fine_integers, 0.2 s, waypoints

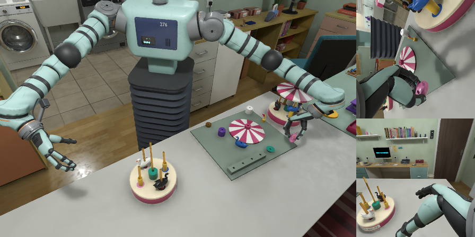R 645 -119 201, -35 62 -70, 88 47 -2, 81, tips 13 -10 103, 18 89 104, 3 90 105. L 287 643 82, 53 -5 -84, 46 85 24, 20, tips 12 -22 104, 20 -55 105, 5 -53 105. Base. Camera 1002 263 711, -75 -12 -65, -18 98 2
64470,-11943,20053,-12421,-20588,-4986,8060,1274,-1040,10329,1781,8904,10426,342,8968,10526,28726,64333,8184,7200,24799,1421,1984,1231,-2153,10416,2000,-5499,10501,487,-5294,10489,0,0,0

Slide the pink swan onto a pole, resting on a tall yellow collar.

64451,-11976,20050,-12427,-20589,-4995,8060,1258,-1031,10331,1785,8896,10429,337,8961,10529,31619,57872,15324,5464,25202,1868,578,1332,-2910,10318,1932,-5049,10401,484,-4888,10388,16,-36,-10
